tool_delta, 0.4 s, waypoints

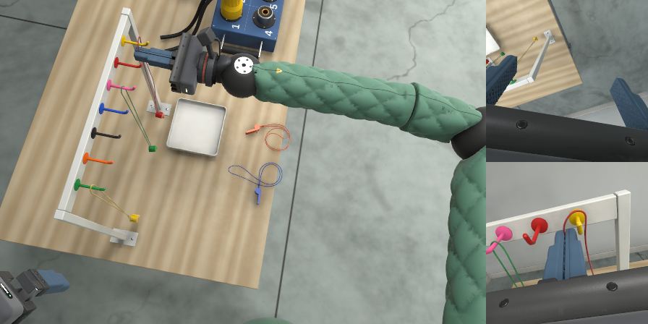R -157 678 416, -98 0 19, 19 0 98, 0. L -222 463 -57, 0 100 0, -72 0 -69, 110. Camera 1926, 7 96 27, 100 -7 0

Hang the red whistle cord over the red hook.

R513500478500500500501 L500500500500500500500
